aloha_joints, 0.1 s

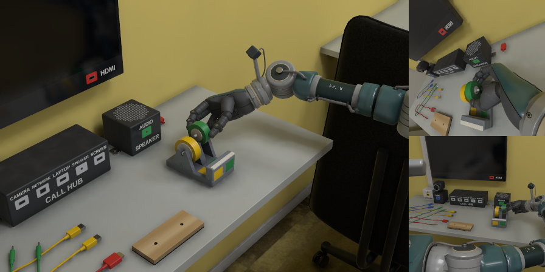R joints 66 65 -64 69 -48 48 -153, 658 -315 84, 11 93 -34, 94 -21 -28, 44, tips 9 14 124, 24 72 125, 6 74 125, -10 43 55, -22 42 50. Torso joints 587. Base. Camera 123 648 773, 40 -74 -54, -88 -48 0
[1.156, 1.130, -1.112, 1.200, -0.834, 0.845, -2.662, 0.46, 0.009, 0.014, 0.124, 0.024, 0.072, 0.125, 0.006, 0.074, 0.125, -0.010, 0.043, 0.055, -0.022, 0.042, 0.050, 0.587, 0.000, 0.000, 0.000]

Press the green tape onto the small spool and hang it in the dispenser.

[1.132, 1.125, -1.106, 1.195, -0.825, 0.834, -2.684, 0.30, 0.013, 0.044, 0.118, 0.022, 0.058, 0.122, 0.006, 0.060, 0.121, -0.010, 0.044, 0.055, -0.022, 0.042, 0.050, 0.587, 0.000, 0.000, 0.000]
